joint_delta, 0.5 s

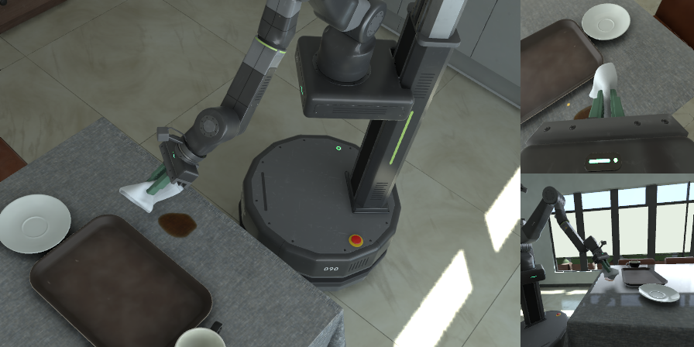R joints -47 56 90 -94 20 -61, 570 435 836, 62 17 -77, 26 -96 0, 10. Torso joints 437. Camera 534 1383 2075, -14 -62 -77, -99 7 12

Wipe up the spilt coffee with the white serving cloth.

R490492529419483568496
